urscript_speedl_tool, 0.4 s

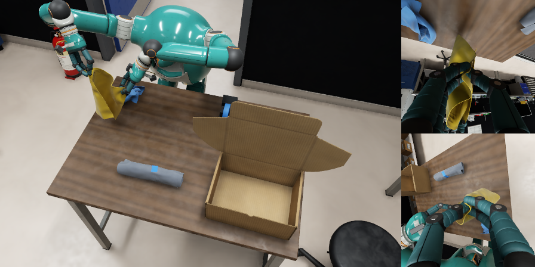R -429 861 933, 29 85 -44, -83 45 32, 0, tips 0 -5 143, 12 0 143, -12 2 144. L -308 958 928, -59 80 -13, 12 -7 -99, 0, tips 0 3 146, 12 -4 146, -12 -5 147. Base. Camera 1184, 1 80 60, 100 -1 0

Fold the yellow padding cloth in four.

speedl(in_tool([-0.008, 0.045, -0.002, -0.12, 0.02, 0.50]), a=5) # right
rq_move(255) # right
set_thumb([0.000, 0.000, 0.000]) # right
set_index([0.000, 0.000, 0.000]) # right
set_middle([0.000, 0.000, 0.000]) # right
speedl(in_tool([-0.013, -0.004, -0.006, 0.00, 0.17, 0.06]), a=5) # left
rq_move(255) # left
set_thumb([0.000, 0.000, 0.000]) # left
set_index([0.000, 0.000, 0.000]) # left
set_middle([0.000, 0.000, 0.000]) # left
set_base([0.000, 0.000, 0.000])
